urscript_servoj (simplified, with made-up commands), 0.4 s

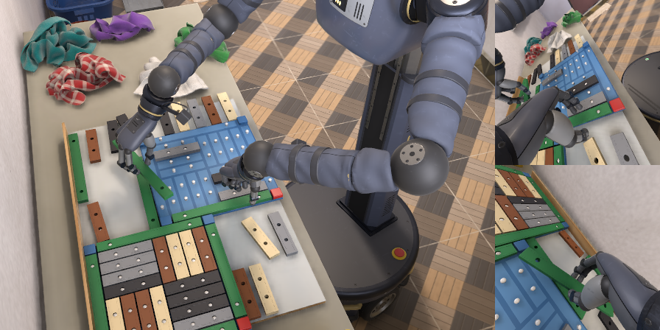R joints 32 22 -41 86 17 -67 33, 609 -144 815, 0 -1 -100, 100 10 0, 19, tips 15 29 124, 24 63 125, 7 63 125, -10 42 56, -22 42 51. L joints 68 37 -100 96 92 -44 -44, 441 70 808, 1 9 -100, 10 99 9, 38, tips 15 -21 125, 24 -74 126, 6 -74 126, -10 -40 66, -21 -39 59. Torso joints 736. Base. Camera 909 758 1810, -38 -56 -74, -83 56 0
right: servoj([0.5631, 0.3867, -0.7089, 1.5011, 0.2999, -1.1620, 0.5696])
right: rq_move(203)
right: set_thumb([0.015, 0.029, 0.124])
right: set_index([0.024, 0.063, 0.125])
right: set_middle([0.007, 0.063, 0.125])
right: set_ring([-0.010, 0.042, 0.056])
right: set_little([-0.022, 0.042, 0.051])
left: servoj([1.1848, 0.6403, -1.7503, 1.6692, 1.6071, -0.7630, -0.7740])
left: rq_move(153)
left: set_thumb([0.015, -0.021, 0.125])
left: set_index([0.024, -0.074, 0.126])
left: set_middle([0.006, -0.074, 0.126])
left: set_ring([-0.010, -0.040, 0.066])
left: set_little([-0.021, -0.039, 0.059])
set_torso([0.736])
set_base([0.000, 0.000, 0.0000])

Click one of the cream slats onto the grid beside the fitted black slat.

right: servoj([0.4884, 0.5586, -0.7169, 1.6597, 0.5223, -1.0678, 0.3404])
right: rq_move(243)
right: set_thumb([0.016, 0.049, 0.117])
right: set_index([0.023, 0.056, 0.123])
right: set_middle([0.006, 0.052, 0.120])
right: set_ring([-0.011, 0.042, 0.056])
right: set_little([-0.021, 0.041, 0.051])
left: servoj([1.1584, 0.8000, -1.7301, 1.7189, 1.5474, -0.6240, -0.5764])
left: rq_move(158)
left: set_index([0.024, -0.072, 0.125])
left: set_middle([0.006, -0.073, 0.125])
left: set_ring([-0.010, -0.040, 0.065])
set_torso([0.735])
set_base([0.000, 0.000, 0.0001])
